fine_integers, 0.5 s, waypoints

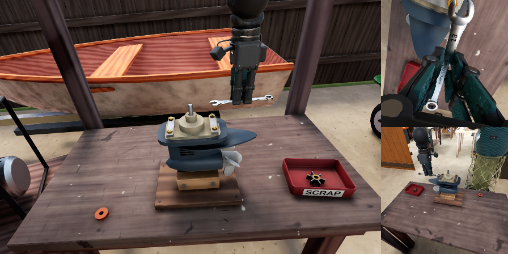R 771 -344 288, -1 0 -100, 97 24 -1, 13. Base. Camera 236 -330 553, 80 20 -56, 20 -98 -7
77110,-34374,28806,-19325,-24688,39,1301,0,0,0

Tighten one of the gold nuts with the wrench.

78855,-34654,25929,-16544,-26702,-39,0,-3,6,-1
